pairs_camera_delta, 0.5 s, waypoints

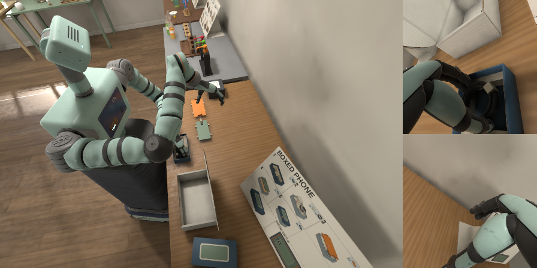R 34 -133 774, 9 60 79, 99 3 -13, 81, tips 13 -10 103, 18 89 104, 3 90 105. L -113 93 1033, 9 60 80, -68 -54 49, 54, tips 12 -5 105, 18 -72 106, 4 -71 105. Base. Camera 1692, -9 -60 -79

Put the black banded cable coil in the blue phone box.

R: position x=+0 y=+0 z=+0 thumb thumb_x=+0 thumb_y=+0 thumb_z=+0 index index_x=+0 index_y=+0 index_z=+0 middle middle_x=+0 middle_y=+0 middle_z=+0 | L: position x=+1 y=+6 z=+8 rotation rx=-0.1 ry=+0.0 rz=-0.1 grip=-15 thumb thumb_x=+1 thumb_y=-6 thumb_z=+0 index index_x=+0 index_y=+4 index_z=+0 middle middle_x=+0 middle_y=+2 middle_z=+0 | base forward=+0 left=+0 turn_left=+0.0
